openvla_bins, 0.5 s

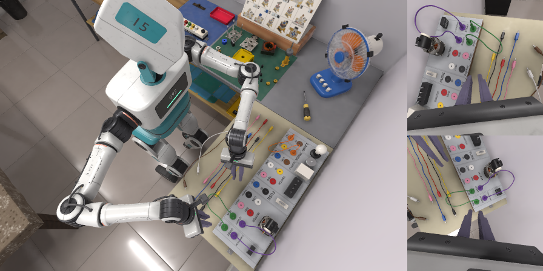R 13 330 838, 41 44 80, 28 77 -57, 18. L 152 187 976, 11 69 72, -94 -16 30, 18. Base. Camera 1096, -6 -40 -91

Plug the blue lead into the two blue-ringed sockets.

90 92 172 92 38 127 36 157 39 178 213 167 141 36 128 128 128
